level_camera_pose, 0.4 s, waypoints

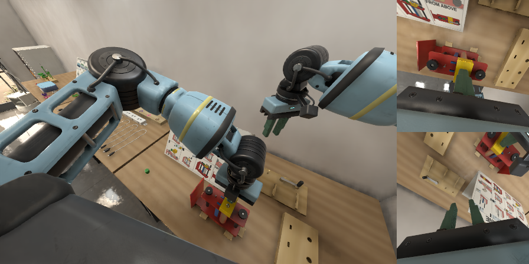R 244 288 334, -1 100 1, -98 -1 -21, 28. L 104 434 180, -1 100 0, 81 0 -59, 0. Base. Camera 616, 0 65 76, 100 0 0
R561572334499600501402499479028 L526609295499600500581500441000 B500500500

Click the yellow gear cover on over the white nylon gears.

R561572334500600500402500479028 L526610295500600499581500442000
